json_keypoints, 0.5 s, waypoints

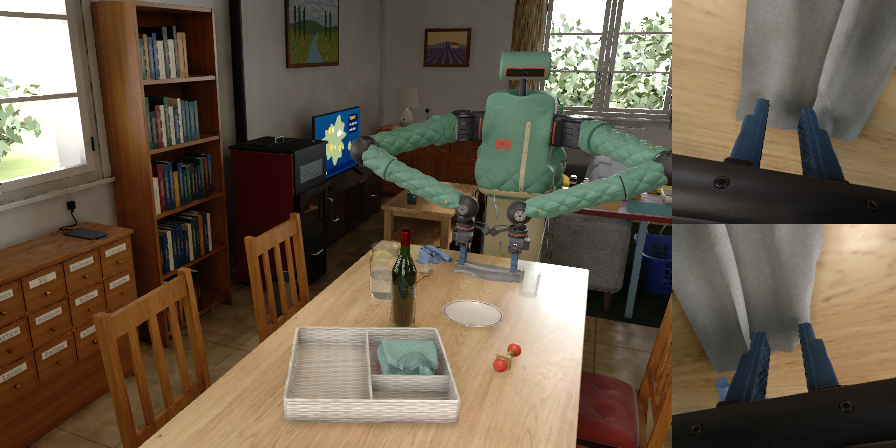R 649 -84 48, 1 0 -100, 100 5 1, 27. L 642 102 47, 0 0 -100, -100 -4 0, 27. Base. Camera 2655 320 811, -87 -40 -30, -42 91 0
{"right": {"points": [647.7, -84.1, 167.8, 625.8, -85.1, 47.5, 672.3, -82.8, 48.0]}, "left": {"points": [642.4, 102.2, 167.4, 618.6, 101.1, 47.4, 665.4, 103.2, 47.3]}, "base": [0.0, 0.0, 0.000]}

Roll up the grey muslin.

{"right": {"points": [649.5, -82.0, 134.8, 628.5, -83.2, 14.4, 675.0, -80.9, 15.3]}, "left": {"points": [646.4, 103.7, 134.9, 622.9, 102.4, 14.9, 669.7, 104.5, 14.9]}}
